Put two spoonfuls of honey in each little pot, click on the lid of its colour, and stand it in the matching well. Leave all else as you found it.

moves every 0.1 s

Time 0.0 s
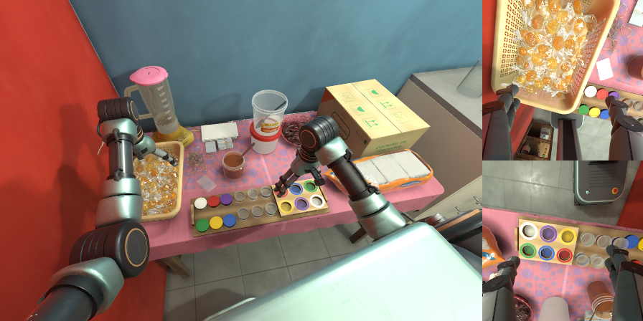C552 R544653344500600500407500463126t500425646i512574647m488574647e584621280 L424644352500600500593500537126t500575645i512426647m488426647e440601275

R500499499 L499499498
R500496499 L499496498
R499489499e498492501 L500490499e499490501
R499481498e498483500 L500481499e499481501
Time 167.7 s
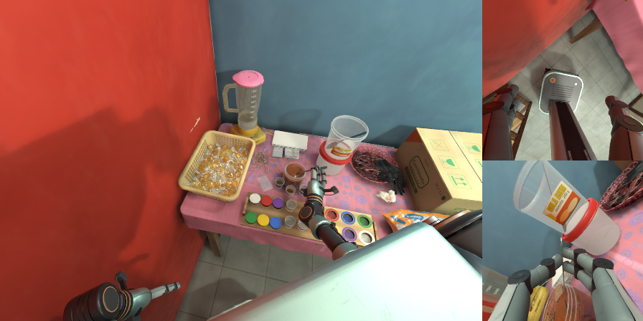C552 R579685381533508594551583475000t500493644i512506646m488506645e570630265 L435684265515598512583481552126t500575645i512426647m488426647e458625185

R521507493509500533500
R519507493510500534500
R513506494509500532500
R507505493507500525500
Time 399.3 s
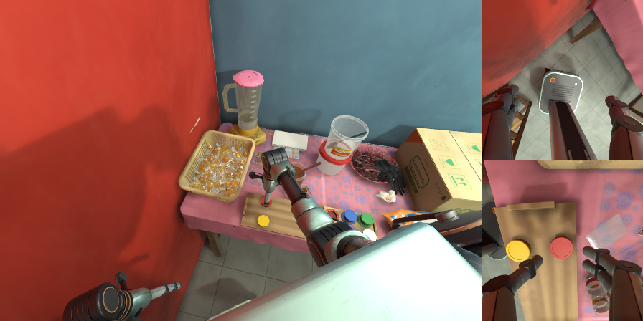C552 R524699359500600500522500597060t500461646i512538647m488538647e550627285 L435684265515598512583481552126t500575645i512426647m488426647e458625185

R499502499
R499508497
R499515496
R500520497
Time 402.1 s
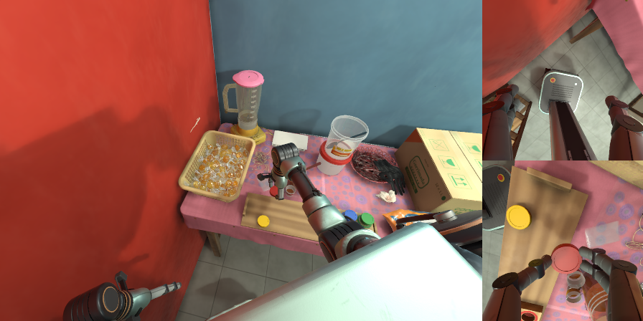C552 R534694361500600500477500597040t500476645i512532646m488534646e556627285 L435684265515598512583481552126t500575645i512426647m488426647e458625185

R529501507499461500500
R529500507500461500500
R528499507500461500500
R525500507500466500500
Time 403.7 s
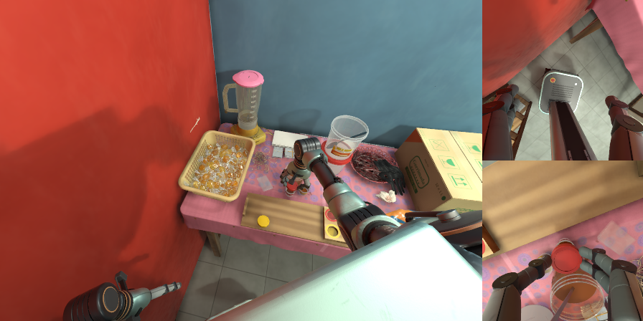C552 R552696369500600500414500551040t500476645i512532646m488534646e567621293 L435684265515598512583481552126t500575645i512426647m488426647e458625185

R501511500
R501513500
R500510499
R500507499
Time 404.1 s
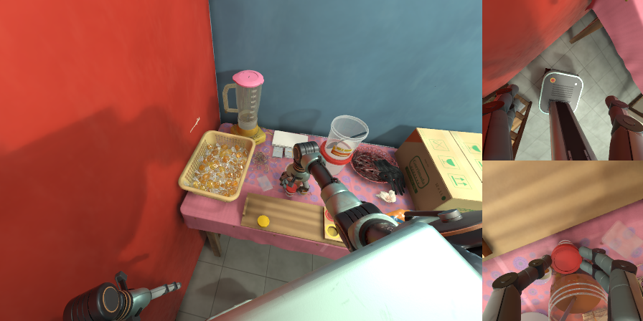C552 R553702370500600500414500551040t500476645i512532646m488534646e566621294 L435684265515598512583481552126t500575645i512426647m488426647e458625184

R500506499
R500505499
R500504499
hold
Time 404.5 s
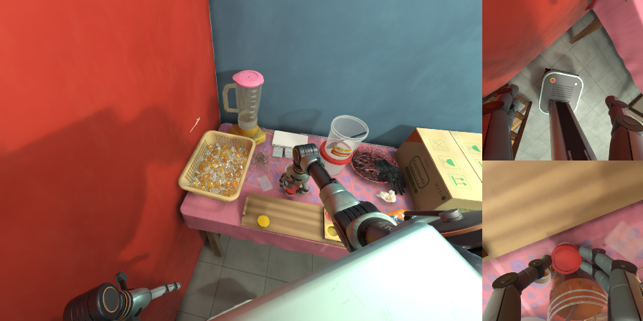C552 R553704370500600500414500551040t500476645i512532646m488534646e565621295 L435684265515598512583481552126t500575645i512426647m488426647e458625185

R499500499
hold
hold
hold
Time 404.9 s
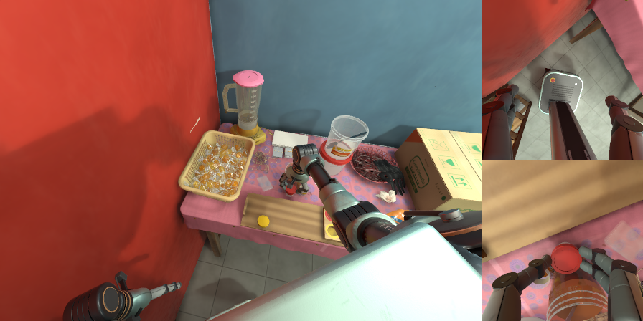C552 R553704370500600500414500551040t500476645i512532646m488534646e564621295 L435684265515598512583481552126t500575645i512426647m488426647e458625185

hold
R500502499
R500504499
R500506499
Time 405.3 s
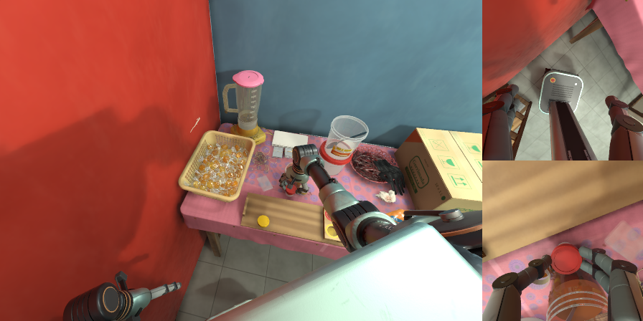C552 R553705370500600500414499551040t500476645i512532646m488533646e564621296 L435684265515598513583481552126t500575645i512426647m488426647e458625185

R500508499
R500510499
R501511498
R501510498
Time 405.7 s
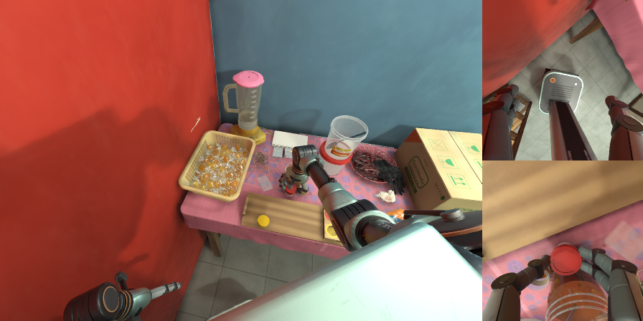C552 R553705371500600501414499551040t500475645i512531646m488533646e564621297 L435684265515598513583480552126t500575645i512426647m488426647e459625186

R501510498
hold
Ri500478494m500477494
R501508498
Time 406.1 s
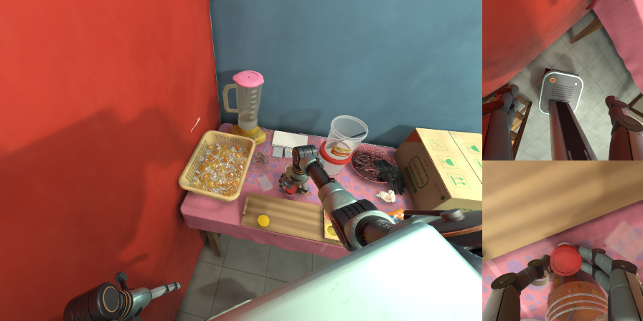C552 R553706371500600501414499551040t500475645i512531646m488533646e564621297 L435684265515598513583480552126t500575645i512426647m488426647e459625186

R501504498
R501499498t500522492i500483496m500482496
R501498498t500508498i500494499m500494499
Rt500499500i500501500m500501500
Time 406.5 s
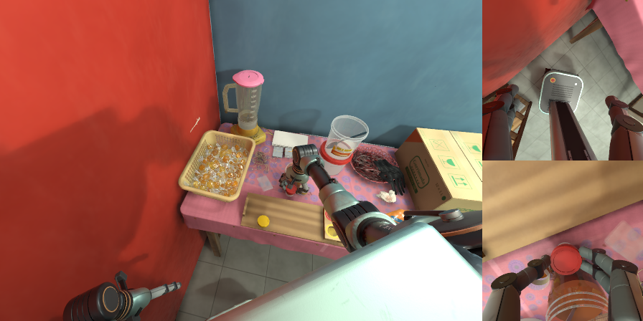C552 R552705370500600500414500551042t500474645i512532646m488534646e564621295 L435684265515598512583481552126t500575645i512426647m488426647e458625184

Rt500498500i500501500m500502500
R500498498t500497500i500502500m500502500
R500493499t500496500i500503500m500503500
R500488499t500488500i500508500m500507500
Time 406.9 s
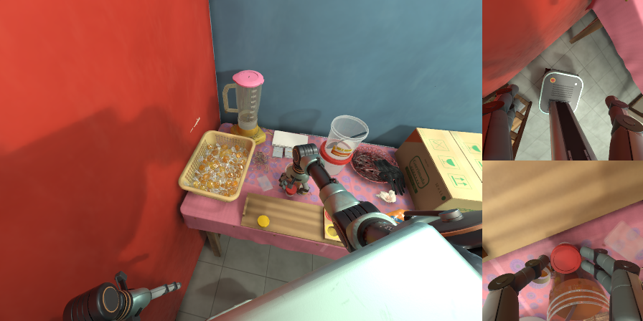C552 R553703370500600500414500551049t500470645i512535646m488537646e565621295 L435684265515598512583481552126t500575645i512426647m488426647e458625185

R502487498i500506501m500505501
R504489497499500499500i500502501m500501501
R508492495498500496500
R512495493497500494500t500499501m500498500
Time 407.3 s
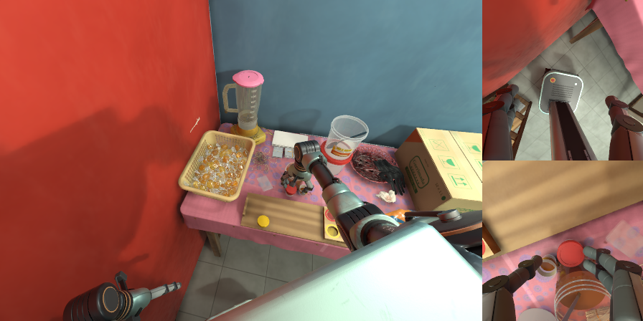C552 R555700368503600498414504551062t500460645i512539647m488540647e566621294 L435684265515598512583481552126t500575645i512426647m488426647e458625185

R513498492497500496500
R512500493
R508503494
R504504496
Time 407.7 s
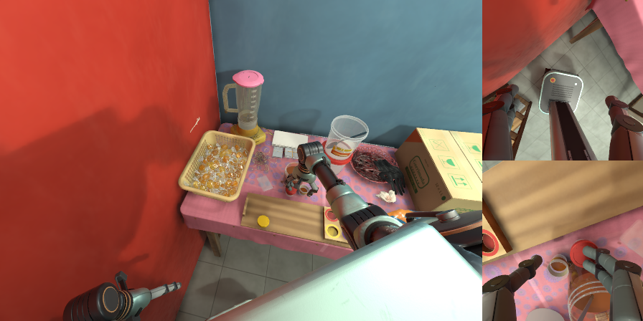C552 R559700366506600496414507551062t500460646i512538647m488539647e569621293 L435684265515598512583481552126t500575645i512426647m488426647e458625185

R501505499
R500506500
R500508499
R501510498
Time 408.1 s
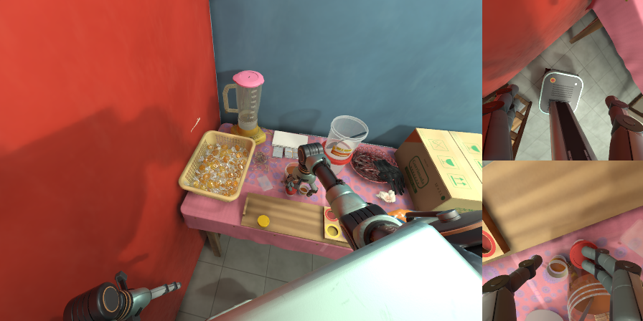C552 R560701367505600497414506551059t500460646i512536646m488537646e569621294 L435684265515598513583480552126t500575645i512426647m488426647e459625186

R501512498i500503501
R502514498m500503501
hold
Ri500506502m500505502
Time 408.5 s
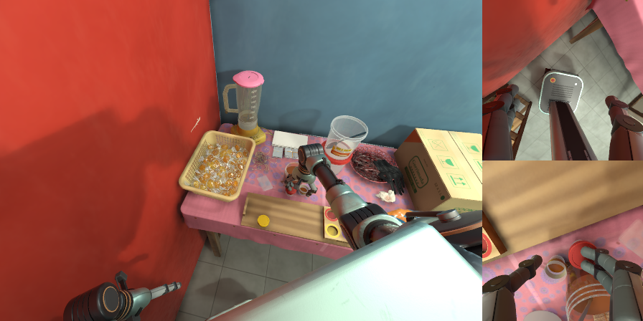C552 R559702368503600498414504551058t500460646i512535645m488535645e569621295 L435684265515598513583480552126t500575645i512426647m488426647e459625186

hold
Ri500507503m500506503
R503511497i500508503m500507503
R503503497
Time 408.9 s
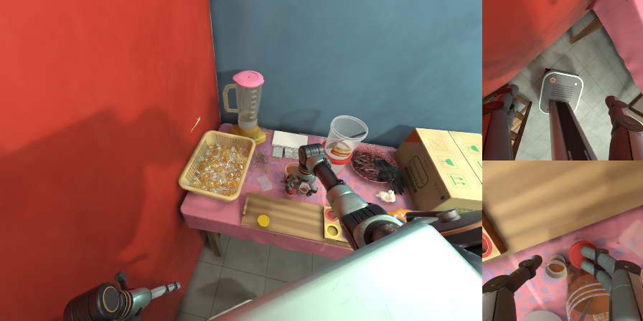C552 R560702368503600498414504551059t500460646i512536646m488537646e569621295 L435684265515598513583480552126t500575645i512426647m488426647e459625186

R501495498i500509502m500508502
R494494502500500501500
R486495507503500504500i500502500m500502500
R483497508i500496499m500497499
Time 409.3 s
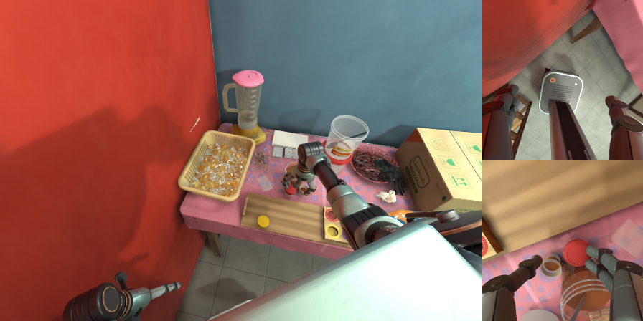C552 R556700368501600499414501551066t500460646i512543648m488543648e569621292 L435684264515598512583481552126t500575645i512426647m488426647e458625184

R482499508501500501500i500495499m500496499
R487504506
R494509502
R499510500
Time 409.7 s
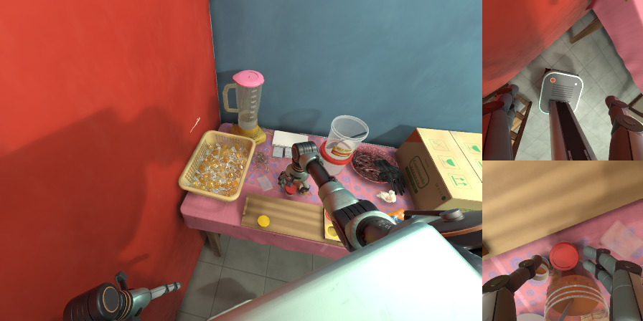C552 R552703370500600499414501551062t500460646i512539647m488539647e564621296 L435684265515598512583481552126t500575645i512426647m488426647e459625185

R500507499t500504500i500496500m500496500
R500504499t500505500i500495500m500495500
R500502499t500505500i500495500m500495500
Rt500505500i500495500m500495500
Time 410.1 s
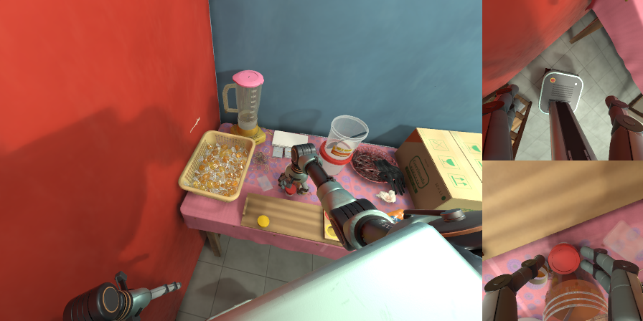C552 R552705371500600500414500551053t500465646i512535647m488535647e563620296 L435684265515598512583481552126t500575645i512426647m488426647e458625185

Rt500505500i500495500m500495500
Rt500506500i500494500m500494500
Rt500506500i500494500m500494500
Rt500501500i500494500m500499500
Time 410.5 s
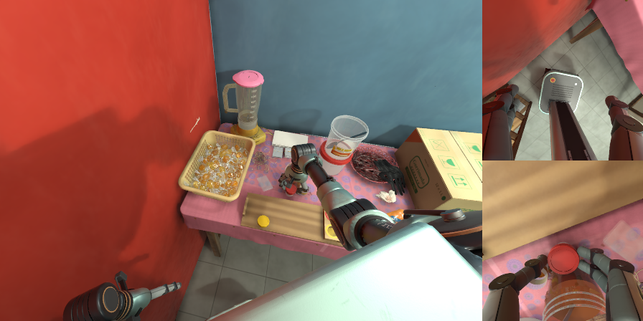C552 R552705371500600500414500551044t500469646i512530647m488531647e563620296 L435684265515598512583481552126t500575645i512426647m488426647e458625185

Rt500511497i500492498m500492498
Rt500523492i500484495m500483495
Rt500531487i500478492m500477492
Rt500530488m500477493
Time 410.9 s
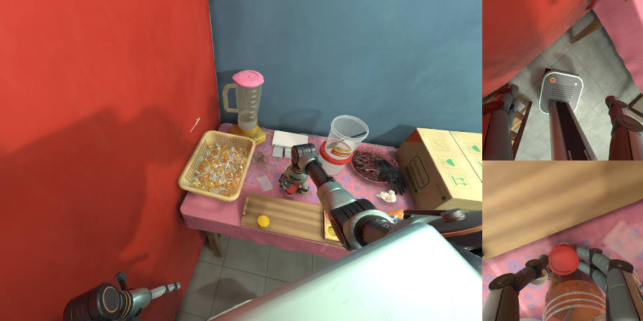C552 R552705371500600500414500551040t500471645i512528646m488529646e563620296 L435684265515598512583481552126t500575645i512426647m488426647e458625185

Ri500478493m500476493
hold
hold
hold
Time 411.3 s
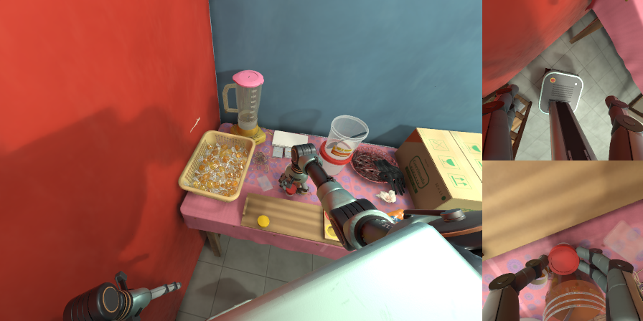C552 R552705371500600500414500551040t500471645i512528646m488529647e563620296 L435684265515598512583481552126t500575645i512426647m488426647e458625185

R499491498
R499481497
R499467494500501500500
R501460491500503500500
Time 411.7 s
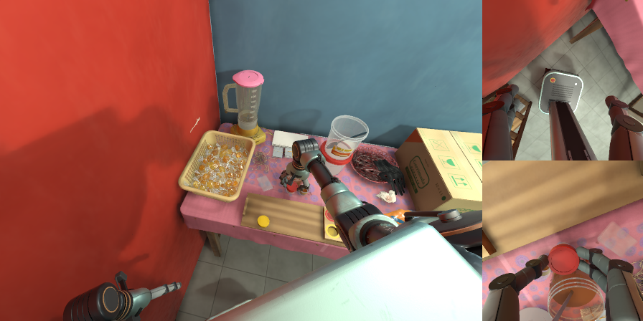C552 R551695369500600500414500552040t500471645i512528646m488529647e566621293 L435684264515598512583481552126t500575645i512426647m488426647e458625184

R511469485500513500500
R524485480500524500500
R534495475500533501500
R539499473500538501500
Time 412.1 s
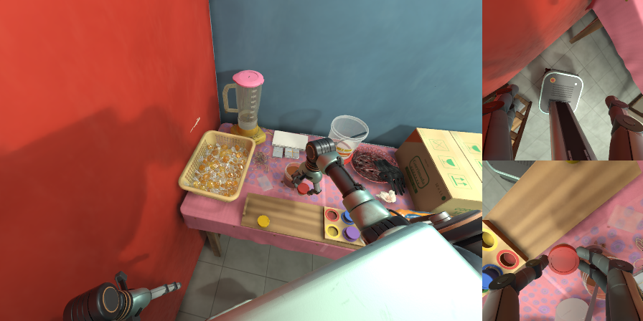C552 R562690361500600500439500579040t500471645i512528646m488529647e579621285 L435684265515598512583481552126t500575645i512426647m488426647e458625185

R540500471500539500500
R539499472500539500500
R540499471500540500500
R537499473500537500500
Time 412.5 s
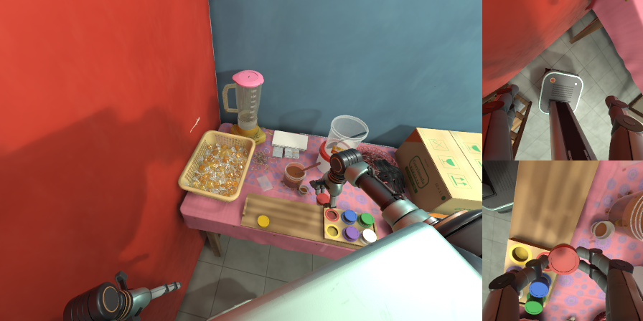C552 R579690349500600500492500600040t500471645i512528646m488529647e598613276 L435684265515598512583481552126t500575645i512426647m488426647e458625185

R532502477500531500500
R526505481500525500500
R517510487500515500500
R509512492
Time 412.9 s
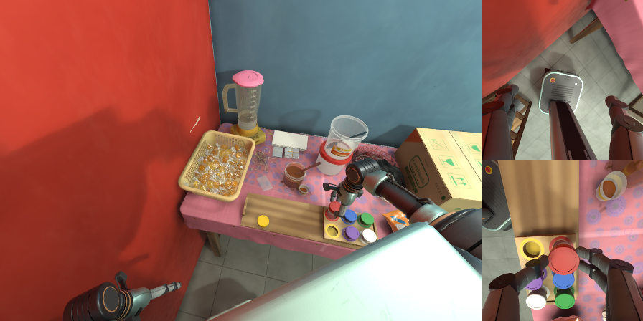C552 R589693343500600500522500598040t500471645i512528646m488529647e608605272 L434684265515598512583481552126t500575645i512426647m488426647e458625185

R503509495
R501503498500500500500
hold
hold
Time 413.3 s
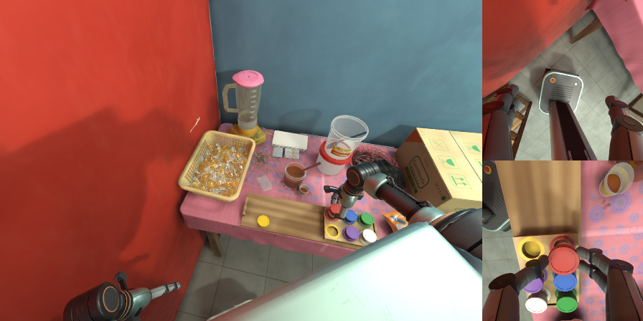C552 R589695342500600500522500597040t500471645i512528646m488529647e608606271 L435684265515598512583481552126t500575645i512426647m488426647e458625185

hold
hold
hold
R498498499
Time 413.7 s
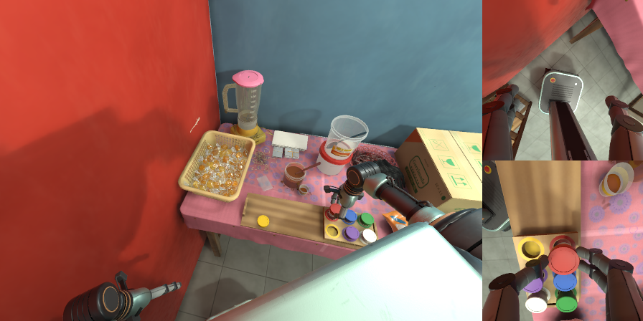C552 R589695342500600500522500598040t500471645i512528646m488529647e608606271 L435684265515598512583481552126t500575645i512426647m488426647e458625185

hold
hold
hold
hold
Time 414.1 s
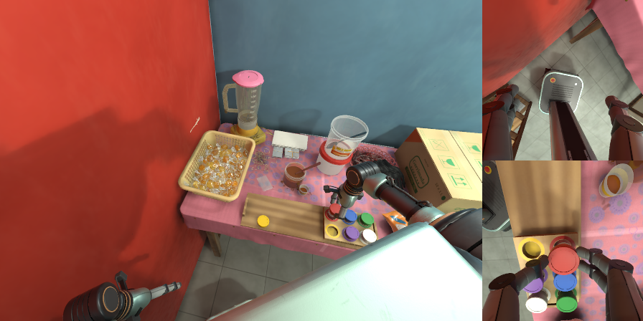C552 R589695342500600500522500598040t500471645i512528646m488529647e608606271 L435684265515598512583481552126t500575645i512426647m488426647e458625185

hold
hold
R499500499
R499503498
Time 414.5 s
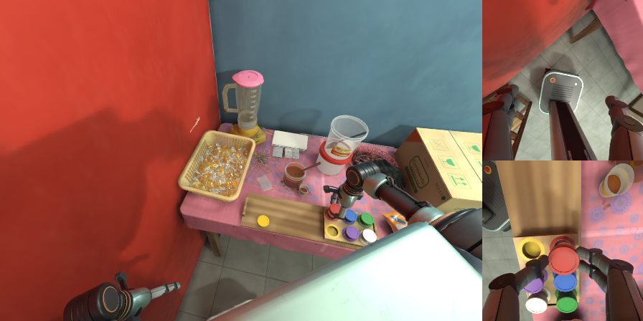C552 R589695342500600500522500598040t500471645i512528646m488529647e608606271 L435684265515598512583481552126t500575645i512426647m488426647e458625185

R500506498
R500507498
R499507498
R499507499
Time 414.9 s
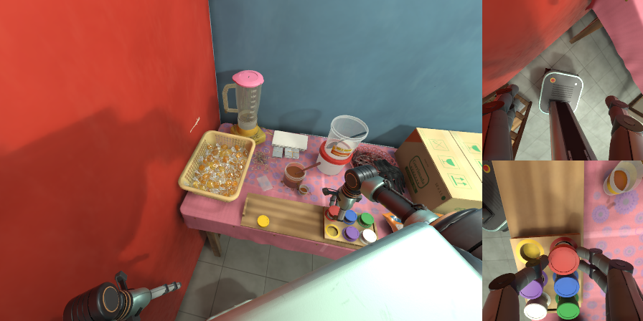C552 R589699341500600500522500598040t500471645i512528646m488529647e606608270 L435684265515598512583481552126t500575645i512426647m488426647e458625185

R499507499
R499506499
R500505500t500522493i500483496m500481495
R500503500t500508498i500494499m500494499
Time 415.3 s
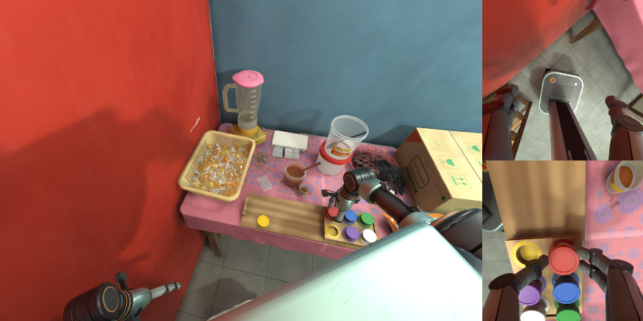C552 R589702342500600500522500598041t500471645i512528647m488530647e603610270 L435684265515598512583481552126t500575645i512426647m488426647e458625185

R499501499t500499500i500501500m500501500
Rt500498500i500502500m500502500
Rt500497500i500503500m500503500
Rt500497500i500503500m500504500
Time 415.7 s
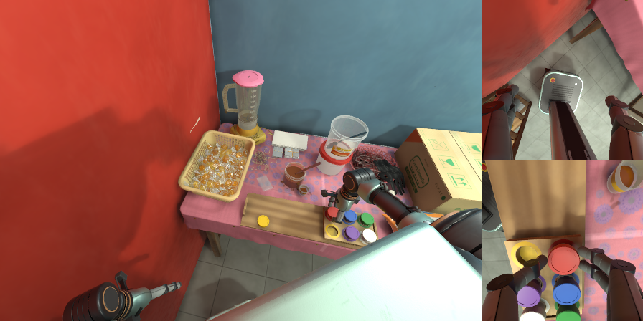C552 R589702342500600500522500598047t500468645i512531647m488533647e603611270 L435684265515598512583481552126t500575645i512426647m488426647e458625185

Rt500497500i500503500
R500499499i500503500m500502500
Rt500498500
R500498499
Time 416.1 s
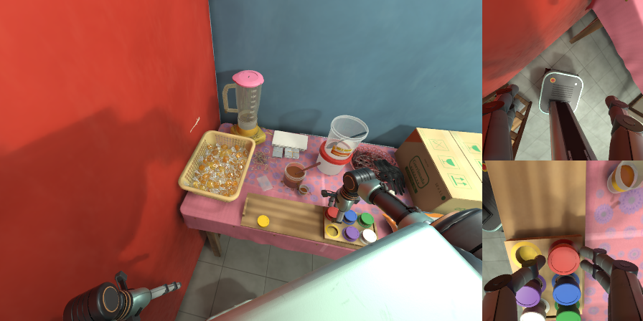C552 R589702342500600500522500598052t500465645i512534647m488535647e603611270 L435684265515598512583481552126t500575645i512426647m488426647e458625185

R500491499
R496484499
R481481498
R464483497t500496500i500504500m500504500
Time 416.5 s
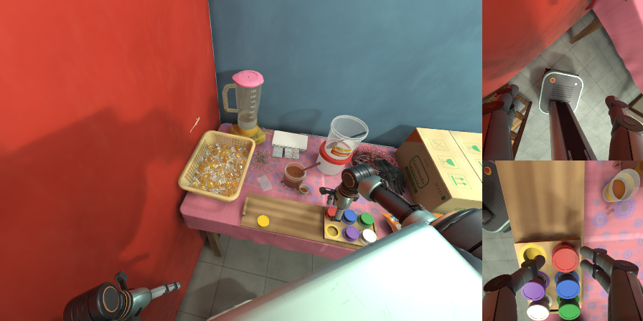C552 R584696341500600500522500598053t500465645i512534647m488535647e605609270 L434684265515598512583481552126t500575645i512426647m488426647e458625185

R451489496
R445495496
R443498496
R445499497
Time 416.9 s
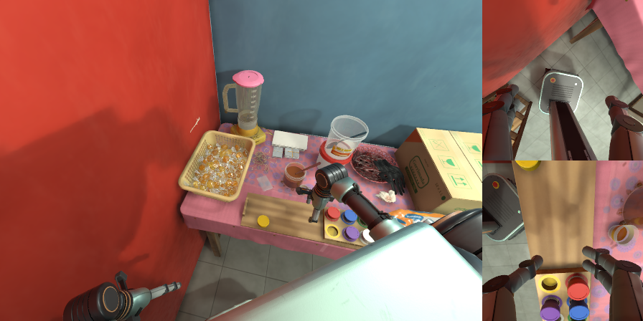C552 R562694340500600500522500598060t500461645i512538647m488538647e593619267 L435684265515598512583481552126t500575645i512426647m488426647e458625185

R445500496
R443501496
R444500496
R445501496
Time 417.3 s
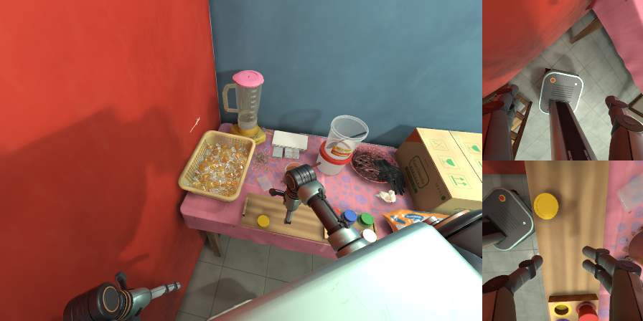C552 R538695339500600500522500597060t500461645i512538647m488538647e571629265 L435684265515598512583481552126t500575645i512426647m488426647e458625185

R447503496
R451506496
R463509497
R478509497
